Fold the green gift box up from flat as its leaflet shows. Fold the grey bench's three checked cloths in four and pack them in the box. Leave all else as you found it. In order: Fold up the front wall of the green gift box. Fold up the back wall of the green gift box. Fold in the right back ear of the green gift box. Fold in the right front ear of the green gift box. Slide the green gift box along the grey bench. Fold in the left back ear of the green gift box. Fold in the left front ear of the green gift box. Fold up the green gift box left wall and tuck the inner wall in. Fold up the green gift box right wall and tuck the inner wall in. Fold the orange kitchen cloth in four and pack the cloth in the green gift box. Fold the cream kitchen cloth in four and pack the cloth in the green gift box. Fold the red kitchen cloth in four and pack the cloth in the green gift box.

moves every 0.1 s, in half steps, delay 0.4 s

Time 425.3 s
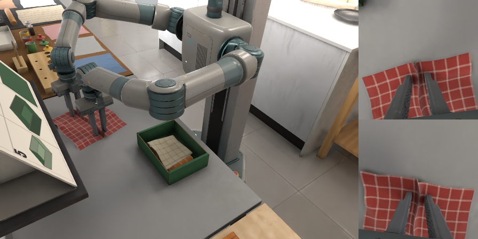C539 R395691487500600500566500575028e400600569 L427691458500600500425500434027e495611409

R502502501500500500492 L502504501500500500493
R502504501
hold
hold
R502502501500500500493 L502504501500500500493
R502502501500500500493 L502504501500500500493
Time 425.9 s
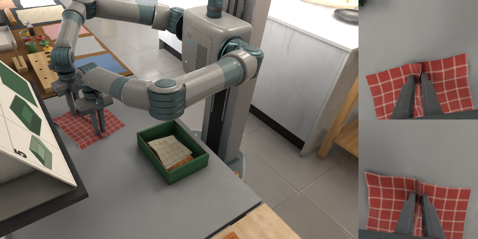C539 R395691487500600500566500575013e400600569 L427691458500600500425500434014e496611409

R502504501500500500495
hold
R502502501
hold
hold
R502504501
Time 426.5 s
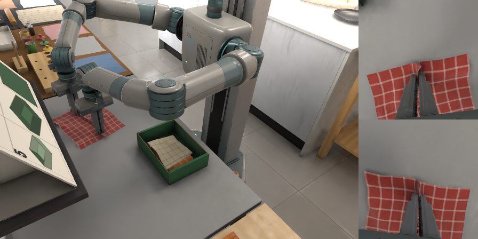C539 R395691487500600500566500575002e400600569 L427691458500600500425500434005e495611409

hold
hold
R502502501
hold
hold
R502504501
hold
hold
R502502501
hold
hold
R502504501
hold
hold
R502502501
hold
hold
R502504501
hold
hold
R502502501
hold
hold
R502504501
hold
R502502501
hold
hold
R502504501
hold
hold
R502502501
hold
hold
R502504501
hold
R502502501
hold
hold
R502504501
hold
hold
R502502501
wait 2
R502492501 L502494501502494501500
R502482501500502500500 L502482499502490501500
R502466501 L502468499502486501500
R502454501500504500500 L502454501500484500495
R504444501 L502442501500488500500
R501442502 L500436500
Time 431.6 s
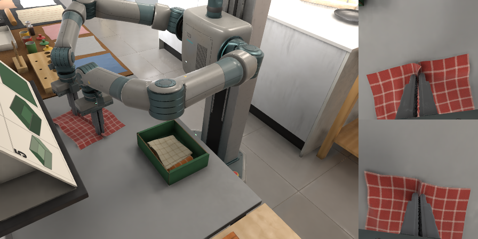C539 R395691487500600500566500575002e400600569 L427691458500600500426500433004e495611409

R501440502500502500500e507470498 L500434500
R502440501 L501434498500502500500
R502438499500506500500 L497432495500506500500
R502436499500508500500 L494432492500510500500e499462510
R501436498502510501500 L487434486500512500500e499468510
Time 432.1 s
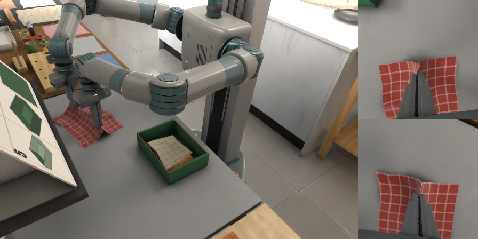C539 R395681487500600500568500573002e400596571 L427680457500600500431500427002e497606408

R499438498502512501500 L482442481500514500500e497472512
R498448493500516500500 L476452473500516500500e493488511
R495456488500520500500 L472464467500520500500e491492512
R492468483500522500500 L468472464500520500500
R489476478500522500500 L467480462499520502500
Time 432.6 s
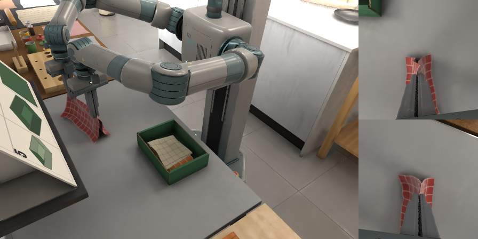C539 R395668487500600500571500570002e402589571 L425666456500600500427501431002e497598410

R489484478500520500500 L468486464498518501500
R491488481500516500500 L475492470498514501500
L484496481
hold
hold
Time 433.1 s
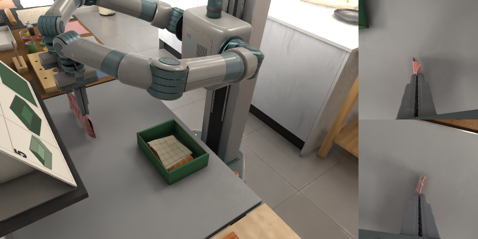C539 R393660484501600500581499559002e404585569 L419660448501600501419501442002e496596412

L502498501
hold
hold
hold
hold
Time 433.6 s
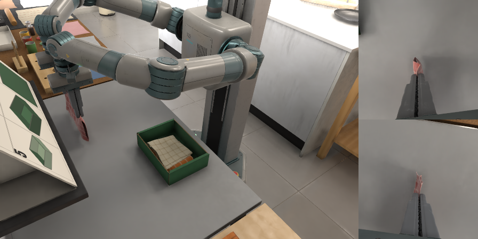C539 R392659482501600500584499555002e405584566 L416659445500600500416500446002e494596413

R502498501
hold
hold
hold
hold
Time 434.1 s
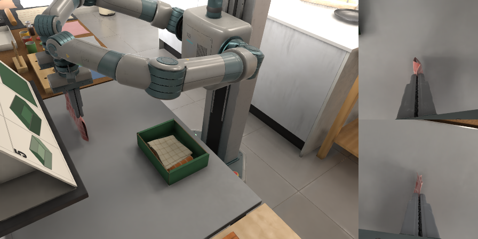C539 R392659482501600500584499555002e405584566 L416659445500600500416500446002e494596413

hold
hold
hold
hold
hold
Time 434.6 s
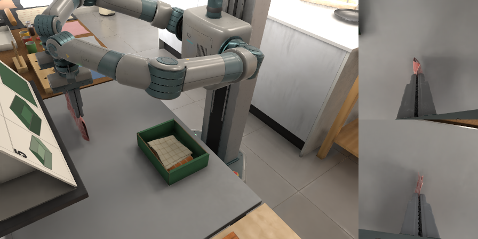C539 R392659482501600500584499555002e405584566 L416659445500600500416500446002e494596413

hold
hold
R505506504499500502500 L505506504499502502500
R509516505497500503500 L509516505499502504500
R514526508496500507500e496504515 L514526508496500507500
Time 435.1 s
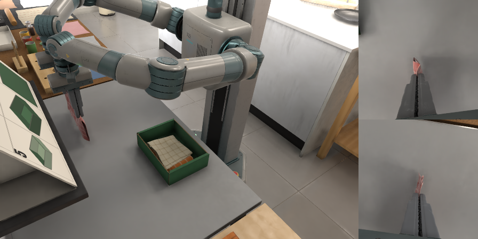C539 R392659482501600500584499555002e405584566 L416659445500600500416500446002e494596413

R520530512494502509500e494504521 L520532512495500509500
R526532518492502512500e496496528 L528534518492500512500
R533532522490500514500 L533532522492500514500
R535532522489500516500 L537530523491500516500
R537532523489500516500 L537530523489500516500
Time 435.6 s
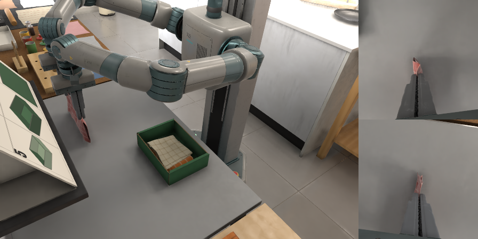C539 R393662483498600499584502555002e404585568 L417662446498600499416497446002e496597412

R535532524489500518500 L537530523489500518500
R537530523489500518500 L535530524489500518500
R537528525488500520500 L535528524488500520500
R537528523488500520500 L535528522488502520500e510500492
R535530522486500519500 L535530522488502520500e508504494
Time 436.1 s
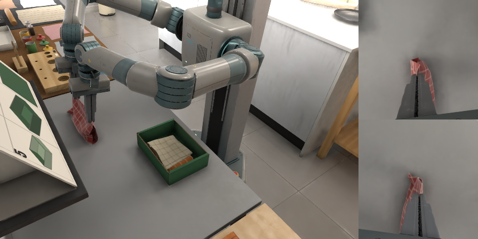C539 R400670487487599492583515554002e403584575 L424669450487599492417484447002e501599406

R535532522486500519500 L536530520488500520500
R533532522487500517500 L536534520489500518500
R534532520489500518500 L534534520487500517500
R533532522489500518500 L534534520487500517500
R533532522489500518500e495522482 L533532522487500517500
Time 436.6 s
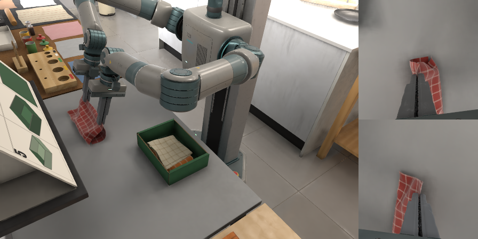C539 R407676492473595483580532551002e403583580 L431676455472595483420468449002e504599403

R534530520489500516500 L532530521489500516500
R532526519492500514500 L530524521492500514500
R527520516493500511500 L526520518493500511500
R521514514495500509500 L523514515495500509500
R514506508
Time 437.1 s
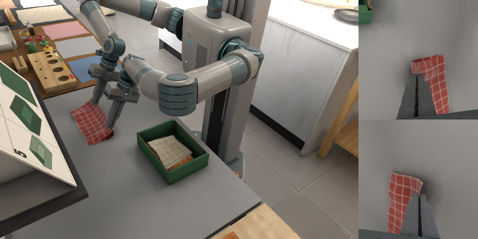C539 R414684496461588474574547548002e402587580 L438684459460588475426453453002e503603403

hold
hold
hold
hold
L502498501
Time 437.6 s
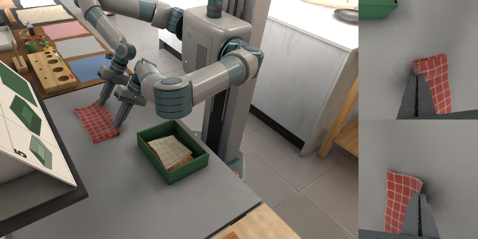C539 R419687499455584471571554546002e401592576 L442687462454584471429446455002e500607405

hold
R499500502
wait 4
R502498501499500502510 L502498501500500500510
R502496501499500502509 L502498501500500500509
hold
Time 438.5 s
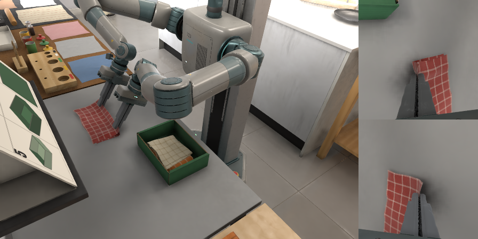C539 R418688499455584471571554546002e400592576 L442687462454584471429446455002e500607405

hold
R502496501500500500511 L502496501500500500510
R502494501 L504494501
R507486504 L509484505
R516474509 L520472512
R525460515 L526458518
